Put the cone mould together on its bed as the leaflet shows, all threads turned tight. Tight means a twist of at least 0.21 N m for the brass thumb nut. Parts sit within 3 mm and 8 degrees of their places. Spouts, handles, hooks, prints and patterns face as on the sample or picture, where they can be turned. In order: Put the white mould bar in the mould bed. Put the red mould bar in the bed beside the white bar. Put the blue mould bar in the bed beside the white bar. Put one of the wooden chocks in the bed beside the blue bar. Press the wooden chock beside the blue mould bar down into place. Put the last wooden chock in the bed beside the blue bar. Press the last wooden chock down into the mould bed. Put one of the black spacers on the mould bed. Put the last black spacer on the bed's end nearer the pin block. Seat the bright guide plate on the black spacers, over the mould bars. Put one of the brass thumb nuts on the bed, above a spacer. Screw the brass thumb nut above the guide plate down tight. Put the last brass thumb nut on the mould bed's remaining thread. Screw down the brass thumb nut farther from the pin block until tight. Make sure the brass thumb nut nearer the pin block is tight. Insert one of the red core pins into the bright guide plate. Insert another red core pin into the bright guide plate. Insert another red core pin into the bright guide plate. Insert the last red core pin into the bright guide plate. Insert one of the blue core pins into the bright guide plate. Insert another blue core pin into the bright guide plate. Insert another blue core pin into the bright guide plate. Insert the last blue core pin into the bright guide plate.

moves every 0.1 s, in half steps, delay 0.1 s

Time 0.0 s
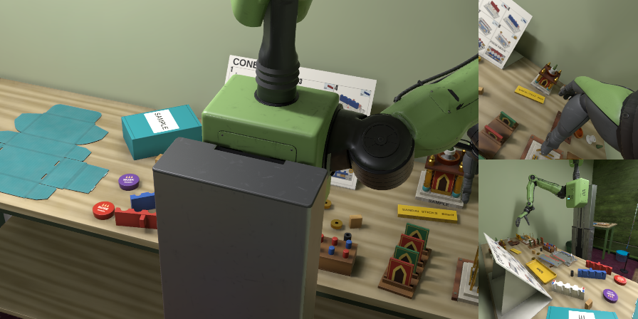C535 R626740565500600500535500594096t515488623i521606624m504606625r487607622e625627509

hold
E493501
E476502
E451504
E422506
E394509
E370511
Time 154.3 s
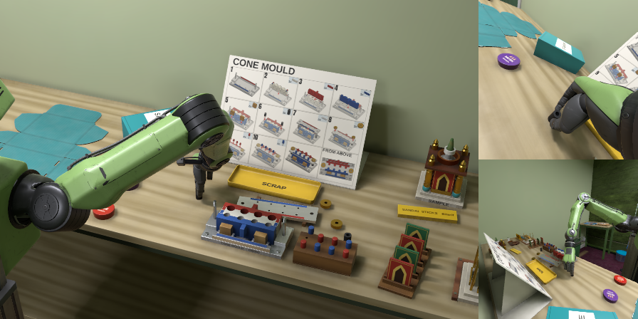C535 R472790623491600499484500599008t515529624i515561626m506544574r490541566e479691548

Rt500502499i500497499
Rt501508498i501492497m500500499r500500499
Rt501515495i502486494m500500497r500500497
Rt502519494i503484493
Rm500500497r500500497
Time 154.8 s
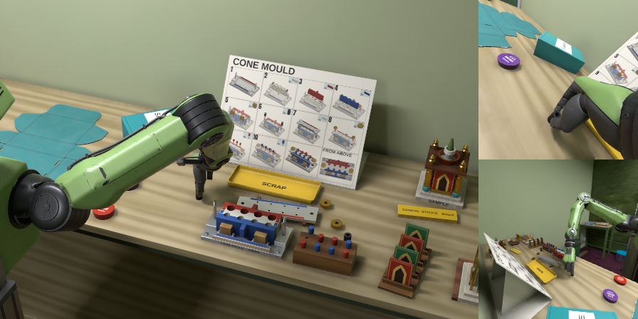C535 R472790623491600499484500599005t515530624i516557625m506544573r490541565e479691548

Rm500500497r500500497
Rm500500497
Rm500500497r500500497
hold
Rm500500497r500501497
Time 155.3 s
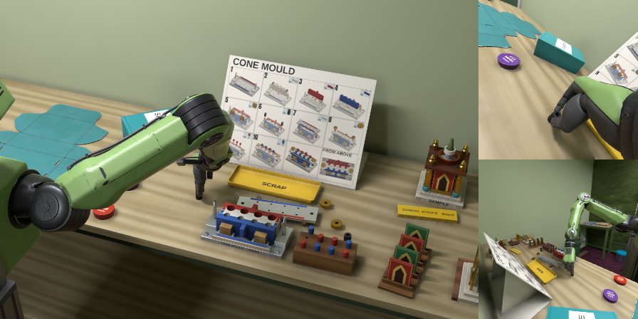C535 R472790623491600499484500599005t514531624i516557625m506544568r490541559e479691548

R500490500e500488502
R500474500e500472502
R498464498t503518494i502485494m500500497r500501499e500462500
R498466498e502466500
R500480498e500478500
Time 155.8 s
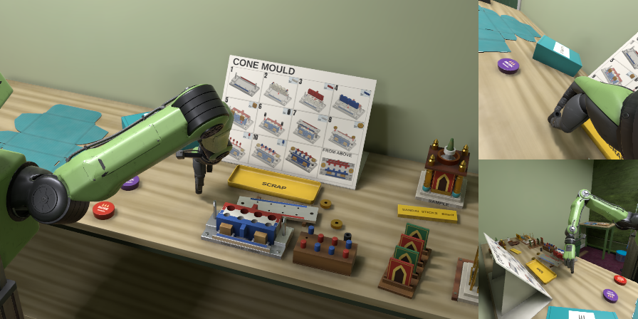C535 R471784623492600499484500599005t514531624i516557625m506544565r490542557e479686549

hold
Rm500501499r500501499
hold
hold
R494484503500496502500
R488468501501492506500
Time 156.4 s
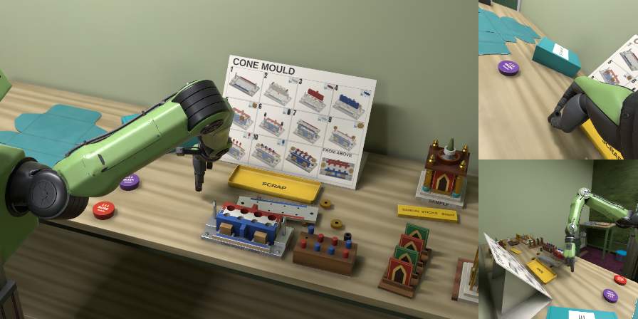C535 R472782623491600499484500599005t515532624i516558625m507545563r490543556e479683549

R482456500501488508500
R478450498501488510500t504517495
R480450498501488510500
R481454496501490508500
R485464496501492506500
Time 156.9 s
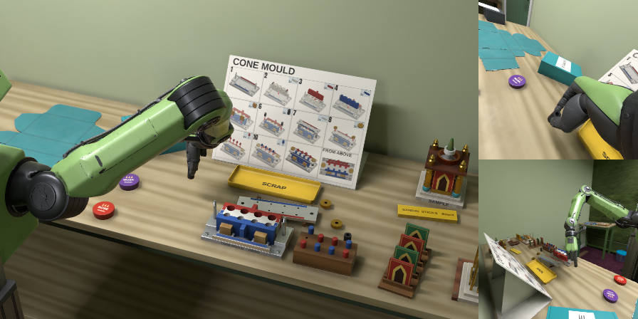C535 R467771623485599498474498597005t516532624i516558625m507545563r490543556e477679545

R490474497500494504500
R496486498
R500494498500498502500
R500500498
hold
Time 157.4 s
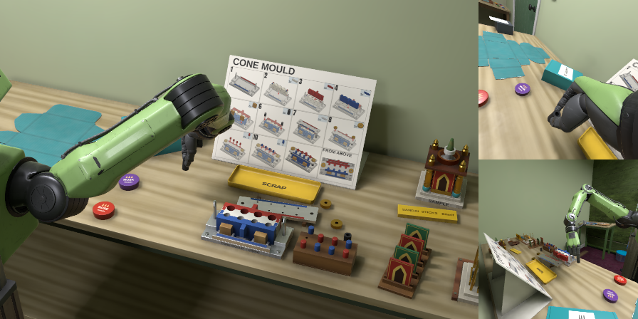C535 R464765622481598498470496595005t516532624i516558625m507545563r490543556e476677542

B500500499
B500500490
B500500472
R502500500 B500500454
B500500443
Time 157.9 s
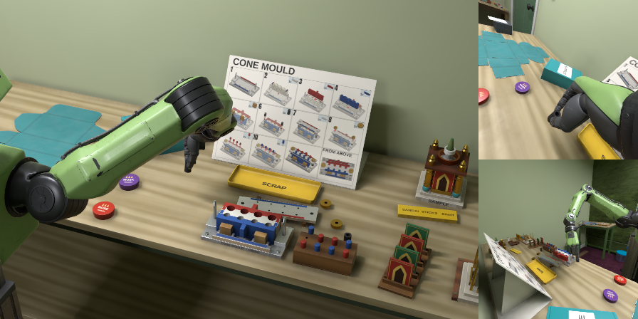C535 R467765619481598498473496596005t516532624i516558625m507545563r490543556e477677538

B500500441
B500500447
B500500460
B500500479
R499500503
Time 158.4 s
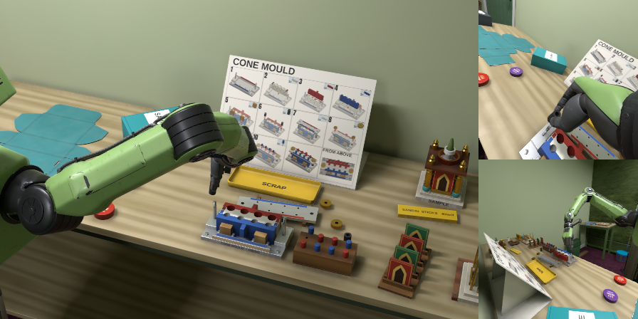C535 R484765595481598503493496600005t516532624i516558625m507545563r490543556e477677515

hold
Rt502517494
hold
hold
R498504501501494496500
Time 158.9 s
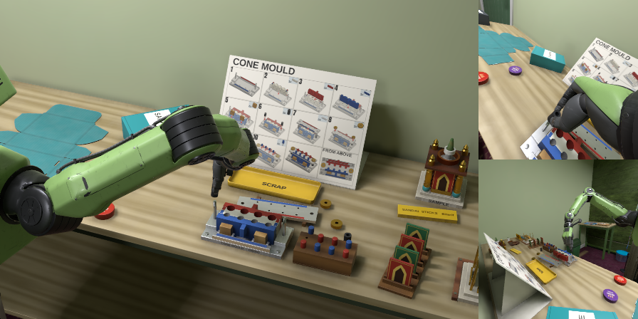C535 R484765594481598503493496600005t516532624i516558625m507545563r490543556e477677514

R496508501498490490500
R494512500499486485500
R494512500499484485500
R496512499500488487500
R496514499499494492500
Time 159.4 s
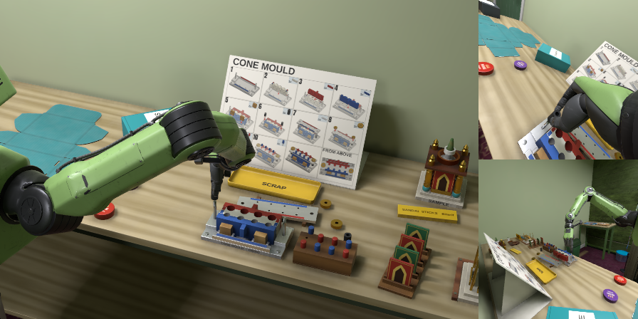C535 R484768594490600501483498599005t516532624i516558625m507545563r490543556e476676517

R497514499
R500514500499504498500
R500520500500510500500
R500528500500514500500
R500536500500522500500t501517495
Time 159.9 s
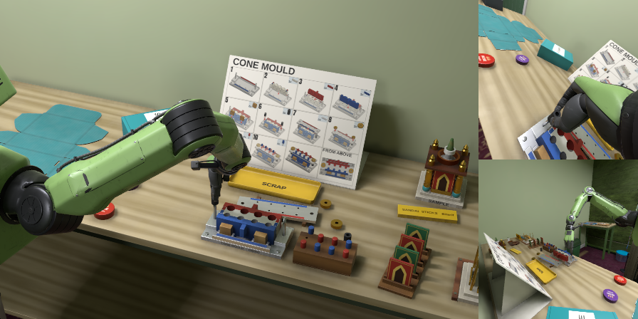C535 R483772594494600500484499599005t516532624i516558625m507545563r490543556e477677518

R500542500500526500500
R500538500500526500500
R500532500500524500500
R500524500500520500500
R500516500500514500500
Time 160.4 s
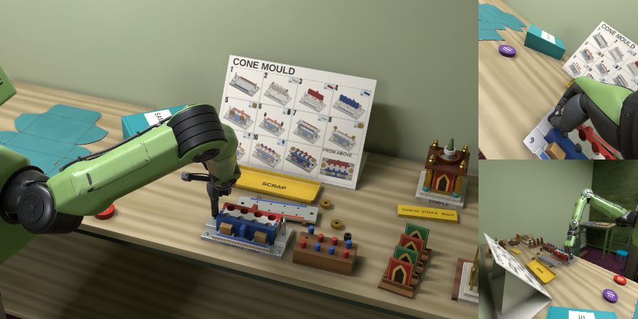C535 R483782594494600501506499600005t515532624i516558625m507545563r490543556e479680521

R500508500
R500502500502502499500
hold
R500500500500500500500
Rt501512496i502487496
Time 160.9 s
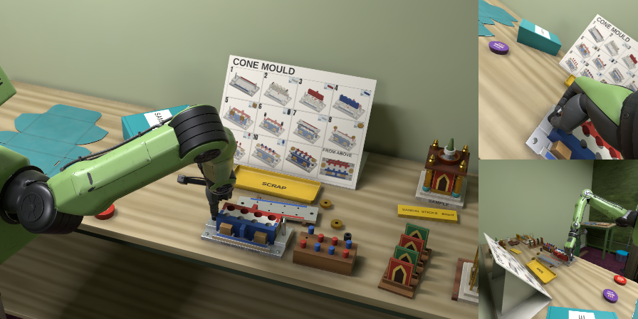C535 R483784594494600502513498599005t515533624i516559625m507545563r490543556e480681521

Rt501504499i501496499
Rt500499500i500501500
Rt500498500i500502500
Rt500497500i499503500
Rt500496500i499503500
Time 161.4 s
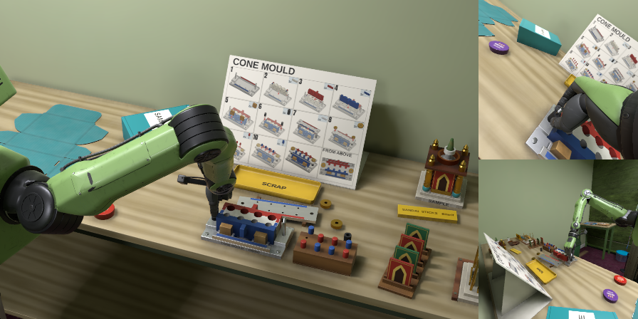C535 R483784594494600502513499599007t515531624i516561626m507545563r490543556e479681522

Rt500495500i499506500m500498503r500498504
Rt500497500m500499504r500497506
Rm500499507r500498507
Ri500501500r500499506
R500500500r500500504
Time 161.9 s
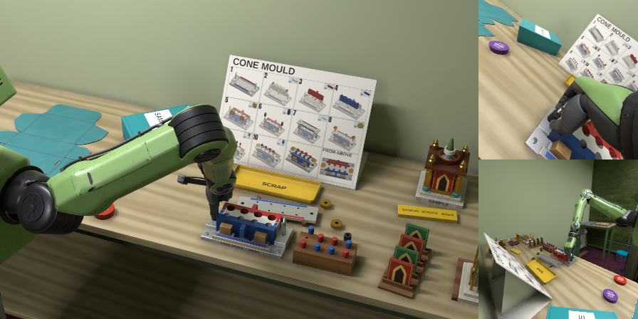C535 R484784594494600502513499599015t515526624i515567626m507544567r490541561e479681522

Rm500500502
Rm500500502r500500501
Rm500500502r500500501
Rm500500502
R500498500t500496500i500503499m499500502
R500488500503494501500m499500502
R500476500505486502500t500497500i500503500
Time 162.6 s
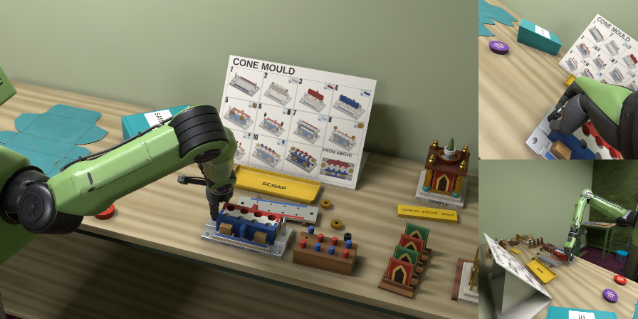C535 R484784594494600502513499599016t515525624i515568625m507543573r490540566e479681521

R504464501510482503500
R513458502511484502500
R529466502518498496500
R542476504523512492500
R548484502526520490500
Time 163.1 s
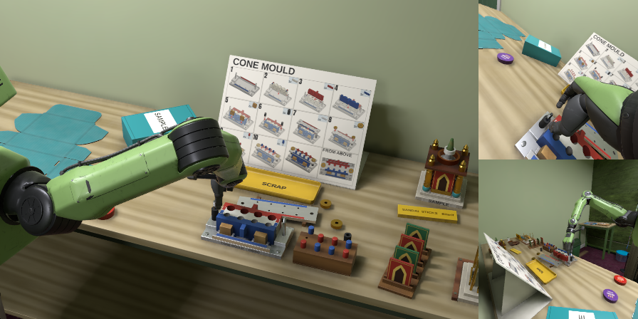C535 R487775595494599511502489599020t515522624i515571625m506543574r490540566e480683511

R551486501526522490500
R552490496526522489500
R551490494524524489500
R550488492522526490500
R551488488521528488500
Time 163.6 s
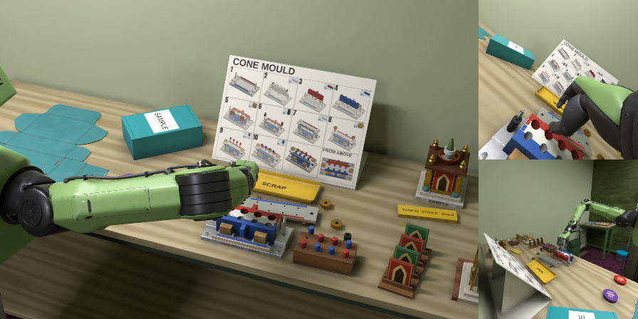C535 R501771595507594534519465592020t515522624i515571625m506543574r490540566e483697495

R550490486521528486500
R550490484519528489500
R549490482517530489500
R548488480517530489500
R548488478516530490500
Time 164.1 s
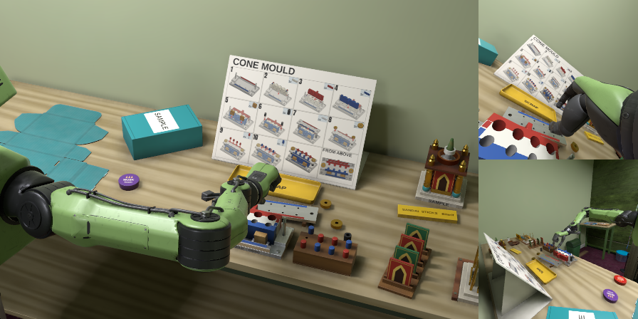C535 R516768592528584546537446576020t515522624i515571625m506543574r490540566e483715483

R549490478514532493500
R549490476514532493500
R549492478512534493500e483594495
R549494476511534496500e487584505
R549498478511534500500
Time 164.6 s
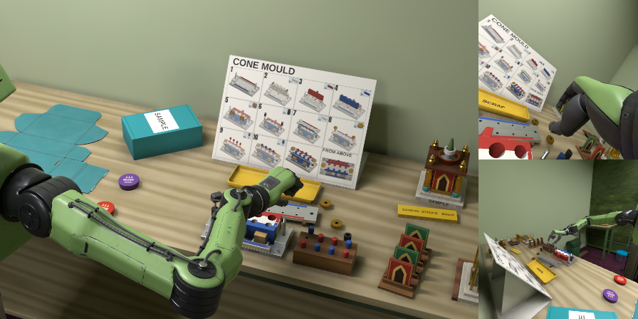C535 R530765585548575546552434554020t515522624i515571625m506543574r490540566e479738478

R548498478510534503500
R544506480508534505500
R543508484507534508500
R543512491507532512500
R540512494505532515500
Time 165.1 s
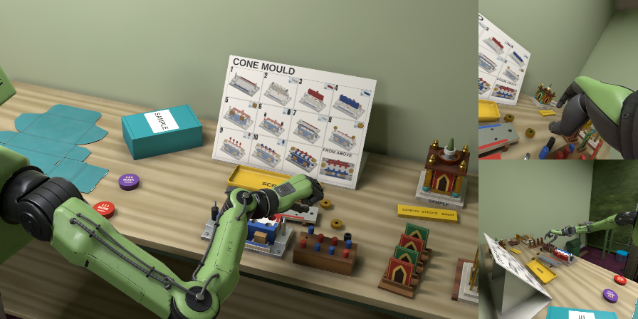C535 R543766579558574535568433529020t515522624i515571625m506543574r490540566e476759485

R540512494502530518500
R541512496501528519500
R539514496501526521500
R536516500501526525500
R534518500499524528500
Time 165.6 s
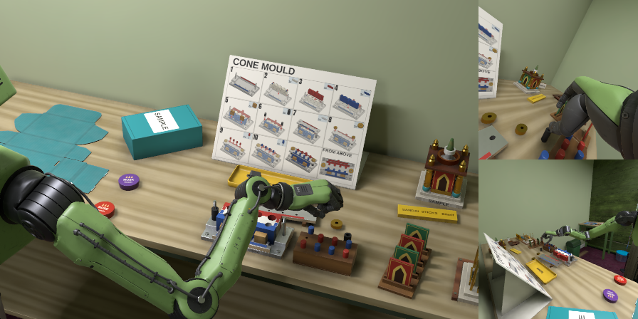C535 R554771578552583522584446506020t515522624i515571625m506543574r490540566e475772504

R530518502498522529500
R530518500498520529500
R529518498498518529500
R526520495498516529500
R521520494498516530500
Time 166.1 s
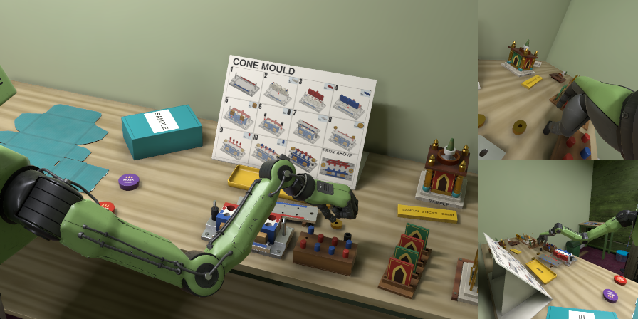C535 R561777578531594512595471488020t515522624i515571625m506543574r490540566e477770525

R518520496498514529500
R513516495498510524500
R507512495499508520500
R503508497501506515500
R502504499502504510500
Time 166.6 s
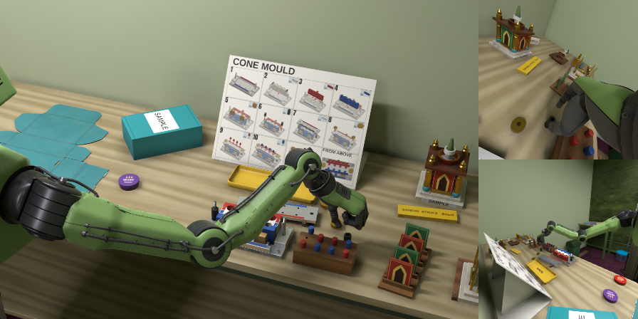C535 R565782577507599508597495477020t515522624i515571625m506543574r490540566e481761537

R500502500499502504500
R499500498
hold
hold
hold
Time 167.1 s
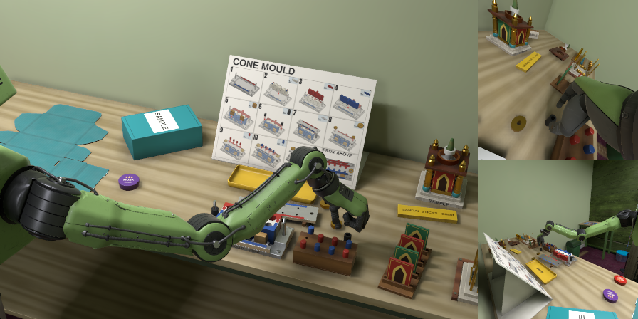C535 R565783576503600509597499476020t515522624i515571625m506543574r490540566e481759538

hold
R500514500
R500530500501502502500
R500534500
R501526502
R498516501
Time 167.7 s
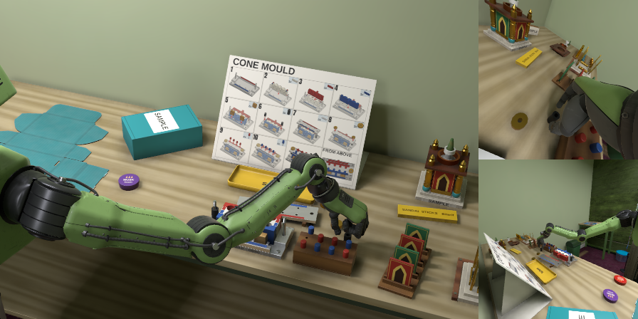C535 R565789576502600509597500474020t515522624i515571625m506543574r490540566e481760538

hold
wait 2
Rt500505500i500495500
hold
Rt500505500i500495500
Rt500504500i500494500
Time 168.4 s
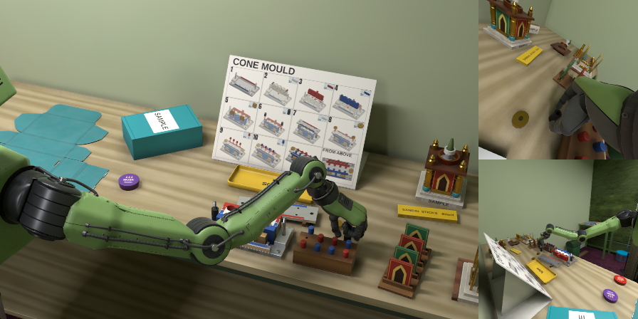C535 R565790576502600509597500475015t515526624i515568626m506543574r490540566e480761538

Rt500503500
Rt500503500i500494500
Rt500503500i500494500
Rt500504500i500494500
Rt501500500i500498499
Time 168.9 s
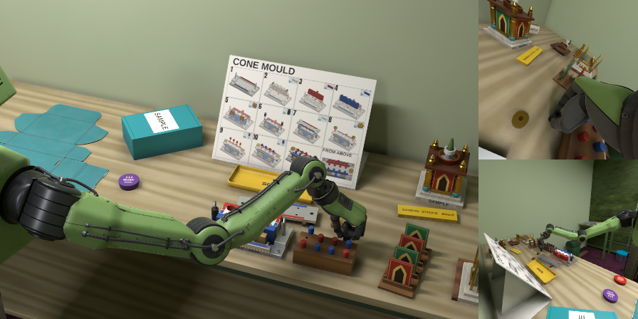C535 R565790576502600509597500475007t515530624i515561626m506543574r490540566e480761538

Rt500506498i501493497m500500499r500500499
Rt501513496i502487495m501500497r500500497
Rt501518494i503484494
Rm500500497r500500497
Rm500500497r500500497
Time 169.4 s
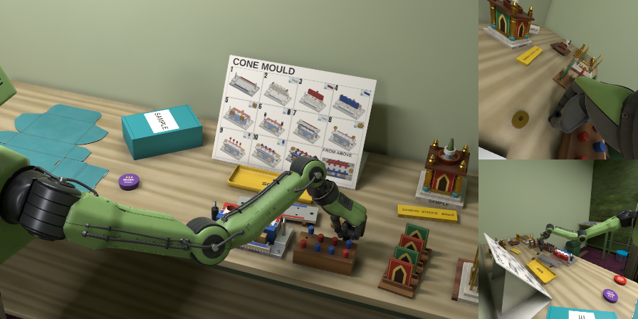C535 R565790576502600509597500475005t515531624i516558625m507543572r490541564e480761538

Rm500500497
Rt502516495m500500497r500500497
hold
R500488500m500500497r500501497
R500468500499498498500
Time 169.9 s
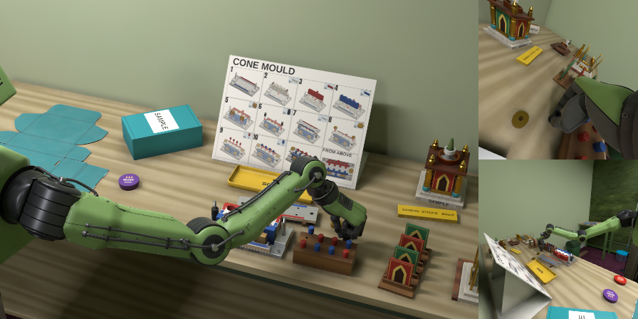C535 R565790576502600508597500475004t515532624i516558625m506544567r490541559e480761538

R497458499500496489500
R492460496501494478500m500501497r500501498
R488466496502492470500
R484470497503488467500
R482472496503486467500
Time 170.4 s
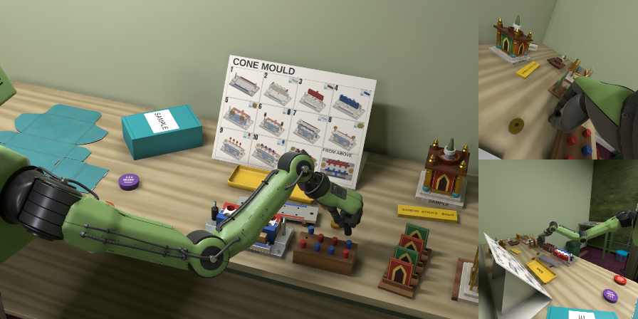C535 R564780576520598510596483480005t515532624i516558625m507545563r490542556e479765532

R482474496505486466500
R479476495505484468500
R477482496505482468500
R477486496504480471500
R477490496505478473500
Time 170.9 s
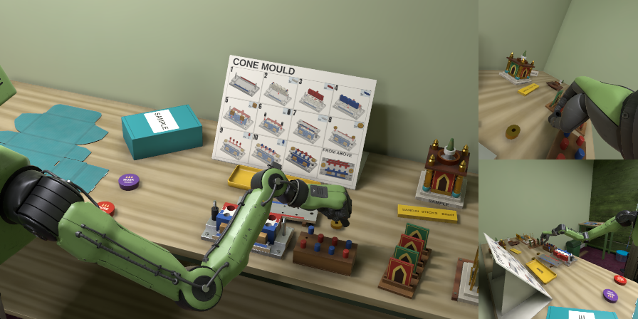C535 R559773575546587519589454493005t515532624i516558625m507545563r490542556e476772513

R478492497504474475500
R478494497503472478500
R480494497501470480500
R480496499499468485500
R481498501498466488500
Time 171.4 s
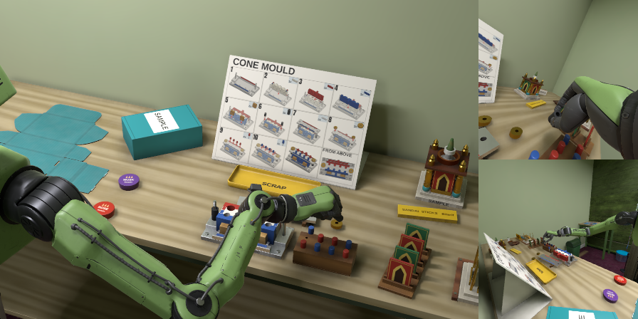C535 R554770574557575534576436513005t515532624i516558625m507545563r490542556e475764490

R483500500495464493500
R484500502493464498500
R485500505490464502500t503516495r500501500
R486500507489464504500
R486500509487466505500
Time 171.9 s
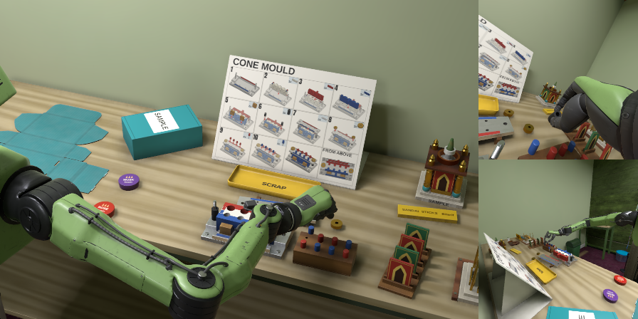C535 R549770576546576546565436541005t516532624i516558625m507545563r490543556e479741478

R486498509486468507500
R487496511484468510500
R485496512483468511500
R484496510481470511500
R483494511481470511500
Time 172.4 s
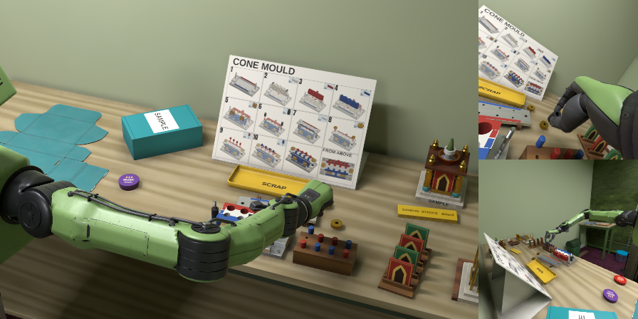C535 R545770578525585546553449568005t517532624i516558625m507545563r490543556e482718482

R480492509481470513500
R479490508481472513500
R479490506481472511500
R476488504481472511500
R474488503481472511500
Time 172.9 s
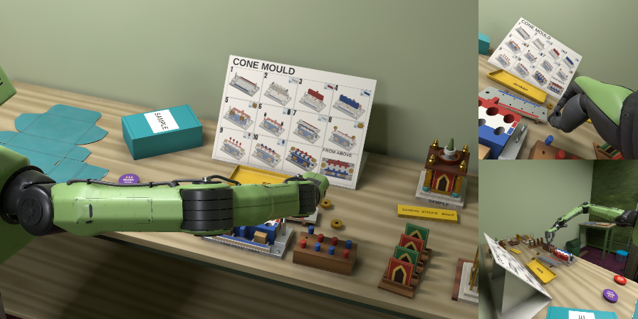C535 R538768580504594533536468588005t517532624i516558625m507545563r490543556e484702493

R471492502480472509500
R468494501480472509500
R470498498480474509500
R475502496484480508500
R480504497488484507500
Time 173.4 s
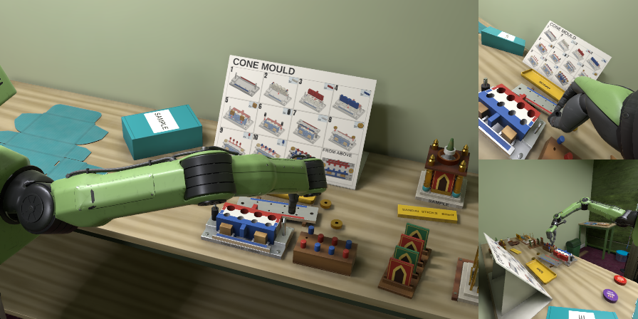C535 R530767579489598514515488598005t517532624i516558625m507545563r490543556e484694505

R484504497491488505500
R491502499495494504500
R496502499496498501500
hold
R500498500500500500500
